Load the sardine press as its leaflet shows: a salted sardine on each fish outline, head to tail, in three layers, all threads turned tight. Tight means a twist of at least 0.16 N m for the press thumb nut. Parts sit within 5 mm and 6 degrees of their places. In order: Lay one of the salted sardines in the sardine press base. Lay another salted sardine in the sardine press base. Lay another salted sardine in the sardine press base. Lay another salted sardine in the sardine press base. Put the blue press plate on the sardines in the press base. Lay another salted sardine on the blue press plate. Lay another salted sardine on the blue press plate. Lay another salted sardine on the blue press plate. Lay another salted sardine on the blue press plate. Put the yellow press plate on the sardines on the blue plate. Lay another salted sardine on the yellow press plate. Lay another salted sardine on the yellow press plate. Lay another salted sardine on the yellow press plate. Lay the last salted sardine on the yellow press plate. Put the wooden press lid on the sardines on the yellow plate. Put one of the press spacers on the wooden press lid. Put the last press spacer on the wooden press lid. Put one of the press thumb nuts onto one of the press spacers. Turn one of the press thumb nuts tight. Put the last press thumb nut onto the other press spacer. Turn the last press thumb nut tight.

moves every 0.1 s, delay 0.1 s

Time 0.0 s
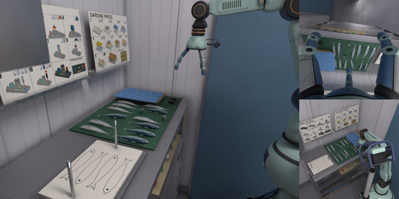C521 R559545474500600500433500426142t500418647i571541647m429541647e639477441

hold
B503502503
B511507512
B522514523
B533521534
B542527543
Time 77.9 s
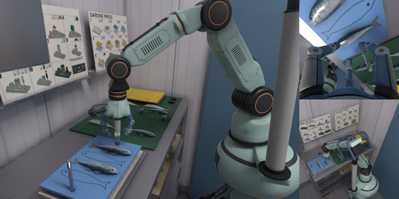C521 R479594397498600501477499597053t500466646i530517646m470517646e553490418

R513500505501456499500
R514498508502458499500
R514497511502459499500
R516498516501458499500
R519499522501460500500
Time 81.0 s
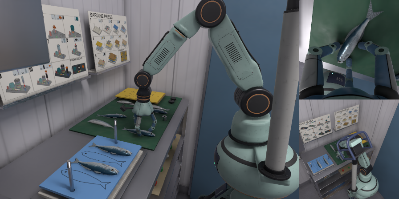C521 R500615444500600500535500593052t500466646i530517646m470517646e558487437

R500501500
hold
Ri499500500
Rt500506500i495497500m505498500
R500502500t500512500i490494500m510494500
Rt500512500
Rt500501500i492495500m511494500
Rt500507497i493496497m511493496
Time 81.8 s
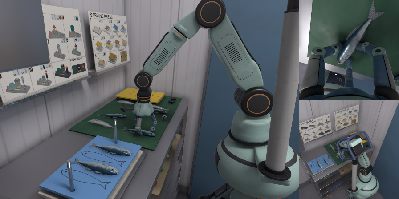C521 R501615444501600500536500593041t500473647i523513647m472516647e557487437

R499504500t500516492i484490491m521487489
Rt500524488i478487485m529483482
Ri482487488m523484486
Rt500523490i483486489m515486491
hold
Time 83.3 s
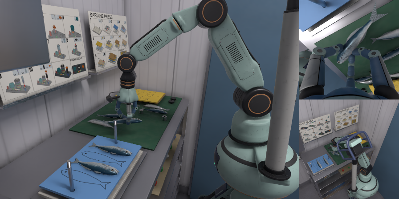C521 R481596435499600499468501595020t500475646i508512642m492513641e556487433

R474488482501458500500
R476490482501459500500
R477491481500458500500
R479492480500457500500
R480493478500458500500
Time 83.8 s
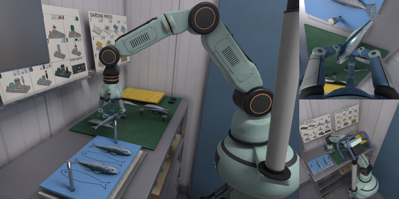C521 R468590426500600500414500550020t500475646i508512642m492513641e548493429

R481495475501458500500
R483497471501458500500
R485498465500459500500
R486500458500459500500
R487504450500460500500
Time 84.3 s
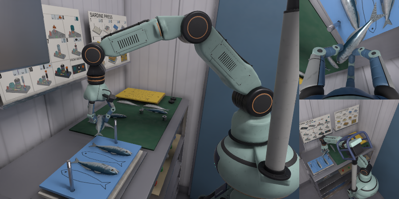C521 R458587410501600500406501466020t500475646i507512642m492513641e541501422

R490508445500464500500
R493512441499468500500
R495515440499472500500
R496516444500476501500
R497516451500481501500t500520491i492487493m506488494
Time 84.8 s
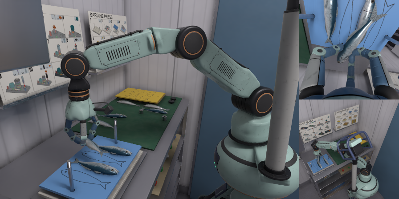C521 R453592380501600501447501415020t500475646i507512642m492513641e534513406

R499514462499487501500t500517493i495489495m503490496
R499512472499491501500t500516494i497490496m502490497
R499506486499495501500
R500502496
hold
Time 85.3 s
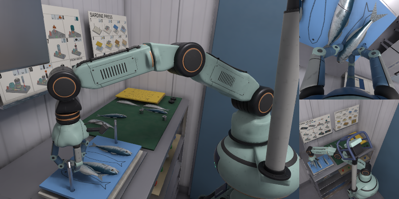C521 R452598361500600501468500405021t500475646i507512642m492513641e531523396

hold
R502508501500497500500t500515494m501491498
R504515502500494500500
R502515501500495500500
R501512500t500516493m502490497
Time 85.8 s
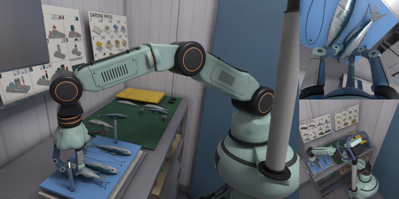C521 R453602361500600500473500404021t500475646i507512642m492513641e531522397

R500507500
hold
hold
hold
R500502500t500514494i497495497m501495498
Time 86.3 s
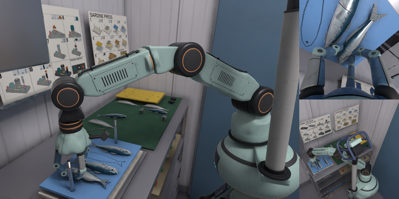C521 R453605362500600500475500403021t500475646i507512642m492513641e531523397

R500503500t500505497i506500501m493500501
Rt500495500i516506504m484506504
Rt500490501i520507505m481507505
Rt500490501i519507504m482506504
R500497500t500494501i512500502m489500502
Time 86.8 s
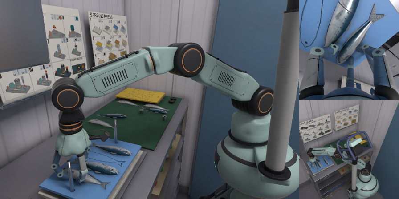C521 R453605362500600500475500403043t500469646i522518646m478519645e531523397

R500485500i505498501m495497501
R500473504i501497500
R502472523501499499500t500501500
R504478544502498499500
R504482556502499499500
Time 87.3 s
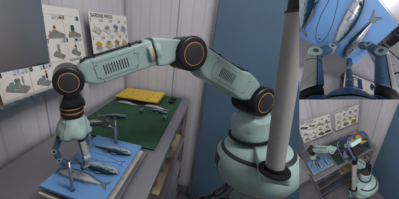C521 R453597365500600501475501403053t500466647i530517647m470517647e532518399

R504486560503502499500
R504490561504506498500
R504493563504508498500
R504496562504508499500
R504498563504508500500
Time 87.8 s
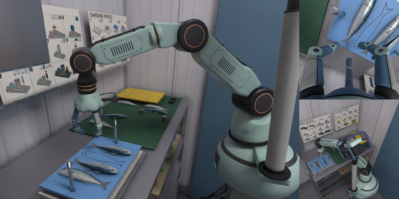C521 R456589402502600506468506406052t500466647i529517647m470517647e537507414

R505500563504507499500
R505501562504506499500
R506502563504504499500
R506503563503502499500
R507504562503501499500
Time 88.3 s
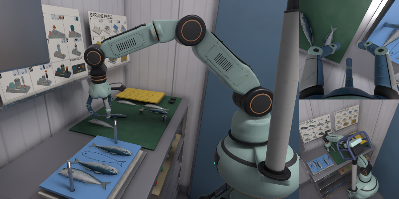C521 R458590436504599512458513410052t500466647i529517647m470517647e539503428

R507505562504500499500
R507506562504499499500
R507506562503498499500
R507507563503498499500
R507509561504498499500
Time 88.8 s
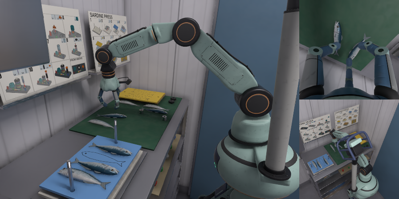C521 R462593471506598517460518410052t500466647i529517647m470517647e539504442

R508510560504498498500
R508511560503498498500
R508513561503497499500
R508515560503497499500
R508516555503497499500
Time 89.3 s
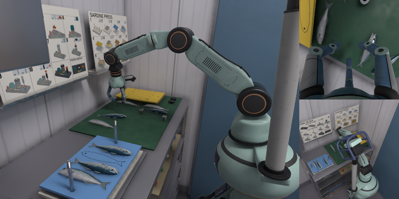C521 R466599504508597522464523409052t500466647i529517647m470517647e538512456

R506516547503497499500
R505513536503498499500
R504511527
R502506514501499500500
hold
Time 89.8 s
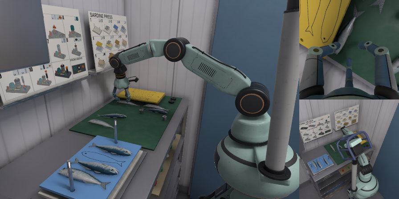C521 R469606525509596525468527409052t500466647i529517647m470517647e536523467

hold
R500500499501500500500
R500500500
hold
R500501500
R501509502
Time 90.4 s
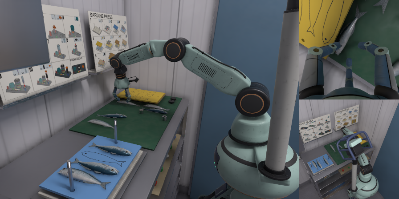C521 R469606526509596526469528409052t500466647i529517647m470517647e536523467

R503517505
R503518505
R502514504
R501508501
R499504498
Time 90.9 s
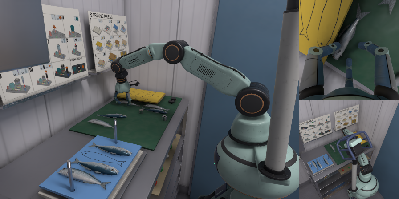C521 R470613528509596526469528409052t500466647i529517647m470517647e535526469

R498502495
R497501492
R496500490498500501500
R496499489496500502500
R496499489495500502500
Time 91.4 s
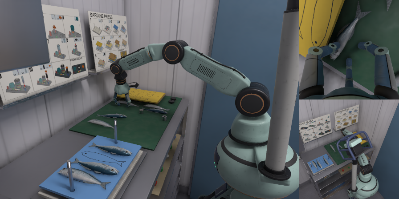C521 R469614524509596525468527409052t500466647i529517647m470517647e535525468

R496500489495500501500
R496500490495500501500
R496500490495500502500
R497499490495500502500
R497498491495500502500
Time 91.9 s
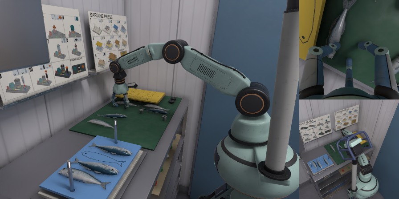C521 R467614518506598517468517407052t500466647i529517647m470517647e535525467

R498492495
R500485501498500501500
R501483507496500501500
R500486512494500502500
R499488514492500503500
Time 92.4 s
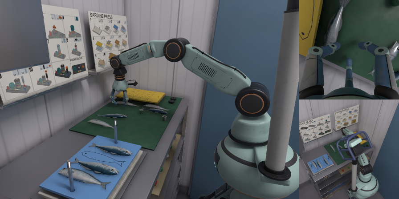C521 R466609517503599510467510406052t500466647i529517647m470517647e536523468

R500489513492500503500
R500493508
hold
hold
R505502504505497498500
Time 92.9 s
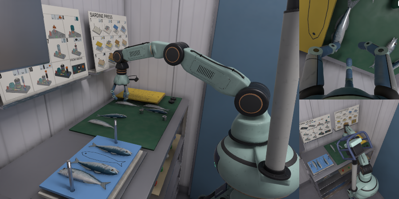C521 R466604522500600500467500406052t500466647i529517647m470517647e537528473

R509506507509494497500
R509511506509494497500
R506516504507495498500
R503516504504497499500
R501513503
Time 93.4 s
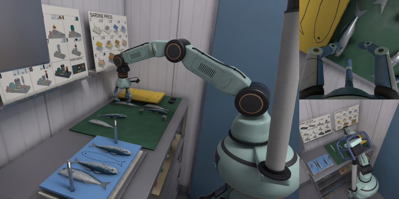C521 R469609525503599512475513404052t500466647i529517647m470517647e538524471

R501509500
R500505497
R498502494
R497500491
R497500488
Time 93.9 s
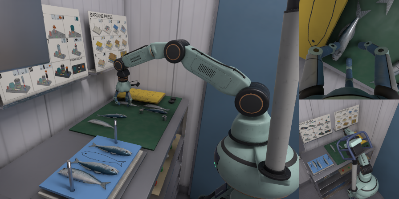C521 R469613524503599513476514404052t500466647i529517647m470517647e537525471

R496500485
R495500484
R496499486
R498492492
R500485499
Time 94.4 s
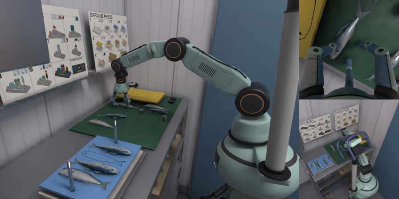C521 R467613517503599514476514404052t500466647i529517647m470517647e536522467

R500484507496500501500
R499487513492500502500
R499488517491500502500
R499489515492500502500
R500494509495500502500
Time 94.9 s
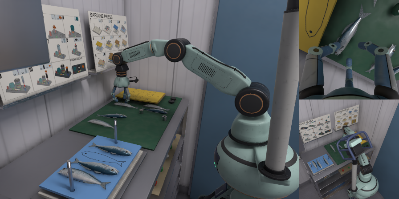C521 R467605520501600505476505403052t500466647i529517647m470517647e538525471

R500498503
hold
hold
R500514503500504499500
R501526505500506499500
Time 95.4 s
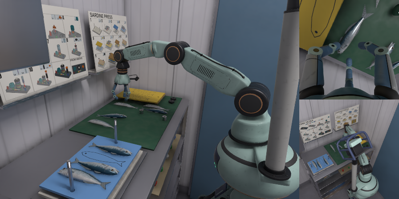C521 R466604523499600500476500403052t500466647i529517647m470517647e538527474

R501526504500504500500
R500518501
R500513500
R500509500
R500505500
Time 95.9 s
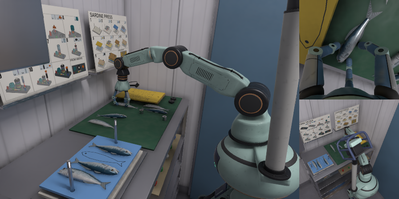C521 R467615524500600500470500405052t500466647i529517647m470517647e536533475

hold
hold
Rt500512500i490494500m511494500
R500502500t500513500
Ri489494500m511494500
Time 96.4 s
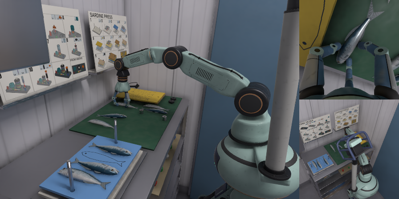C521 R467616524500600500470500405045t500471647i528516647m473515647e536533475

Rt500504498i496498498m506496497
Rt500513493i489493493m517488490
Rt500517491i485490490m522485487
Rt500522489i481487489m525482485
R500502500i482487489m518485489
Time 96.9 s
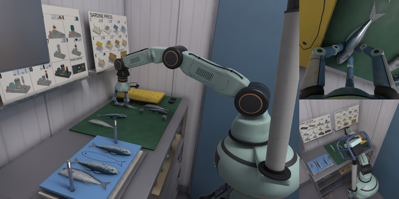C521 R467616524500600500470500405027t500475646i515512643m486513642e536533475

Rt500521491i486488491m513486492
Rt500522491i487487491m511485492
R500499500t500522490i488486490m511485491
R499487499
R499475496500503500500t500520491i491488492m508486493
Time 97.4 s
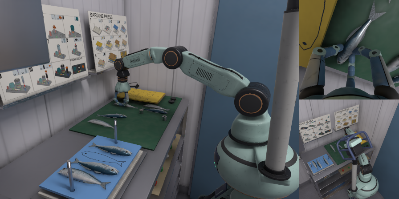C521 R467616524500600501470500405021t500475646i510512642m493513641e536533475

R497470480500513500500t500516494i496491496m503489497
R495474463499523500500
R492475451499529500500t500517493i494490495m504488495
R492476448499530500500t500520491i492489493m506487493
R491478445500529500500t500521490i490488492m508486492
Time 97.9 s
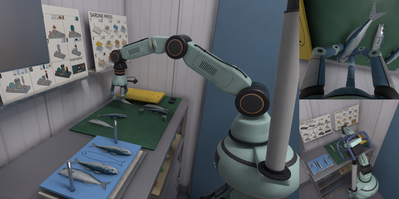C521 R464602510500600500443500418021t500475646i509512642m493513642e538520467

R491481443500527499500t500522490m509486492
R491484441499526499500
R491486441499525500500i490487492
R491488440499523500500t500521490
R491489438499521500500
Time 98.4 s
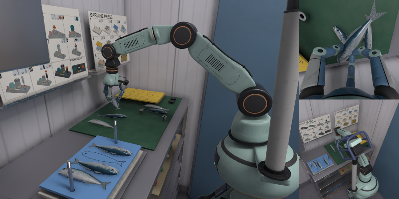C521 R459592475500600501408500460021t500476646i509512642m493513642e540507451

R492492439499516500500
R493492438499512500500
R494494438499506500500
R494495436499500500500
R496498438499490500500
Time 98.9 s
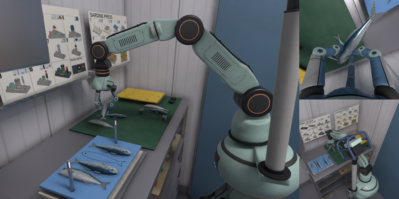C521 R456587441500600500402500481020t500476646i509512642m493513642e540502436

R498500438499479500500t500518492i494489494m505488494
R501503441500470500500t500516494i496491496m502489496
R503506446500464500500t500515494
R504509448500460499500t500517493i494490495m504488495
R506511451500461499500t500520491i492488493m507487493
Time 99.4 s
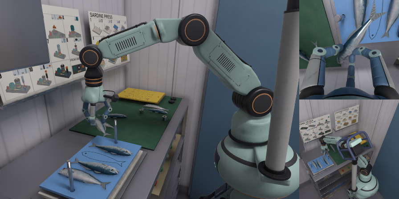C521 R456589409500600501423500436021t500475646i509512642m493513642e539502422

R508515454500466500500i491488493m508486493
R509517457500472500500
R507515466499481500500m507486493
R506512474499487500500t500518493i494490495m504488495
R504507486499494501500t500514494i498492497m500491497
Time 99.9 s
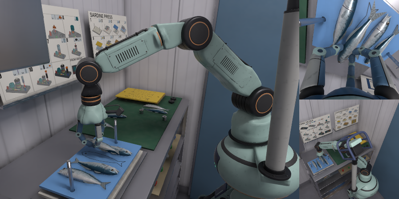C521 R460597387500600501465501406020t500475646i509512642m493513642e539505412

Ri499492497
R500500500499500500500t500514495m500491498
hold
hold
R500508501500497500500
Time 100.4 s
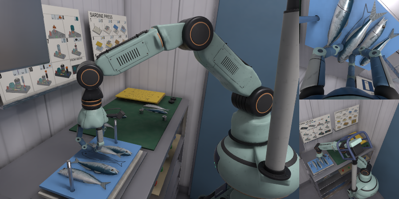C521 R461598385500600500469500405021t500475647i509512642m493513642e539505410

R501516502500495500500
R501517502
R501512501500499500500
R501506500
R500502500
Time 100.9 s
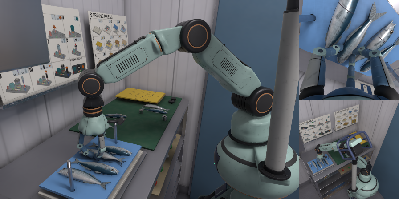C521 R462605385500600500473500404021t500475647i509512642m493513642e537507410

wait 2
R500501500t500513494i500493498m500493498
R500503500t500508496i504496500m496496500
Rt500499498i513501503m487501503
Rt500492500i519504504m480505505
R500499500t500491501i517506504m479505505
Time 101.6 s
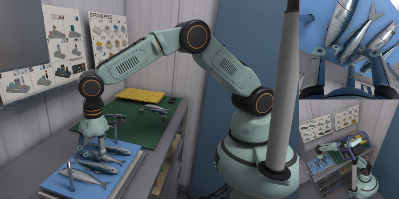C521 R461606385500600500473500404024t500474646i512513643m491514642e537507410

R500499500t500492501i512504503m482505504
R500495500t500497500i505502501m491501501
R500490500m498499500
R500485500t500501500
R500482500
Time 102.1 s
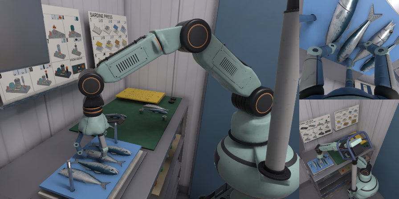C521 R461604385500600500473500404054t500466646i530517647m469518647e538506410

R500479500
R500479500
R500487500
R500495500
hold
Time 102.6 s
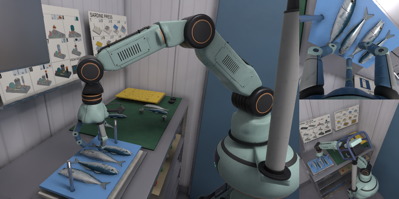C521 R461594385500600500473500404052t500466646i530517647m470517647e540503411

hold
R497500513503498499500t500493500i505503500m495503500
R495498528506498497500t500482500i515509500m485509500
R494497542509506495500t500471500i525514500m475514500
R493497552511516495500t500464500i531518500m469518500
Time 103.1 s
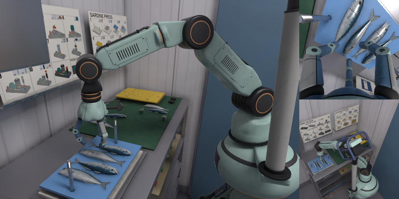C521 R460593391502600504475504403064t500460647i534520647m466520647e539504412

R495498557512524497500t500470500i526515500m474515500
R498497559513527498500t500480499i518510499m482510499
R502498562514524498500t500493500i510505499m490505499
R505499562515518498500t500496499
R507500562516511497500
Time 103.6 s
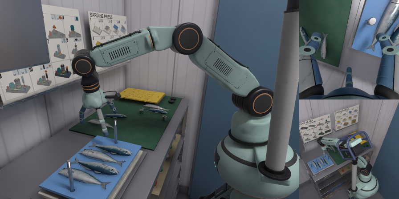C521 R459592422514596522440526424142t500419647i570540647m431540647e534509420

R509501561515505496500t500499500
R510503562515500494500
R512503561515497493500
R513504561515495491500
R514504560515493490500
